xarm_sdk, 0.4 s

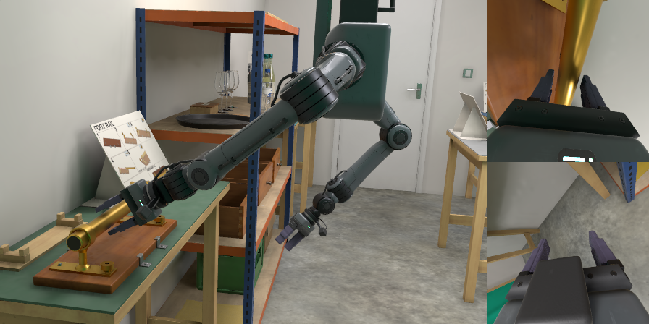R 202 -191 658, 64 25 -72, -32 -77 -55, 79. L 562 533 951, 86 2 -50, 50 1 87, 52. Base. Camera 32 1678 1367, 17 -96 -21, -98 -18 3
right.set_servo_cartesian([201.9, -191.2, 657.6, -142.7, -24.6, -40.0])
right.set_gripper_position(714)
left.set_servo_cartesian([561.9, 533.1, 951.2, 120.1, -0.2, 91.0])
left.set_gripper_position(473)
base.move(0.0, 0.0, 0.0)

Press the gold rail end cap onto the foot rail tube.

right.set_servo_cartesian([202.0, -190.9, 657.8, -142.7, -24.6, -40.0])
left.set_servo_cartesian([541.6, 532.5, 962.2, 120.1, -0.2, 91.0])
base.move(0.0, -0.1, 0.0)
